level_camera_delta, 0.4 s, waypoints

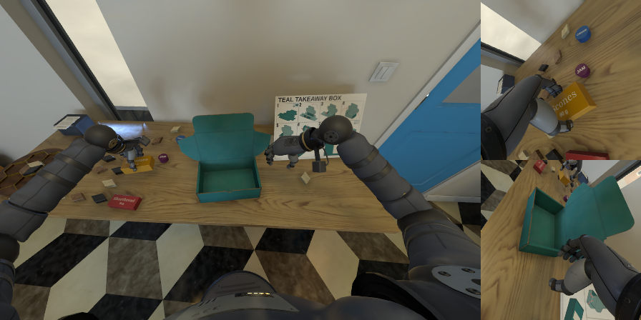R 144 448 370, 6 99 16, -94 0 34, 50, tips 15 14 124, 21 79 125, 4 79 125, -13 80 122, -27 82 109. L -427 506 426, -14 98 -13, 20 -10 -98, 52, tips 15 -12 124, 24 -79 125, 6 -79 125, -10 -41 57, -22 -41 52. Base. Head -6 49. Camera 615, 0 76 65, 100 0 0

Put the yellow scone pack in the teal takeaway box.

R501500500t500500500i500500500m500500500r500500500l499499501 L592489466500553500485t500488499i499506499m500506499r499499499l500500500 B500500500
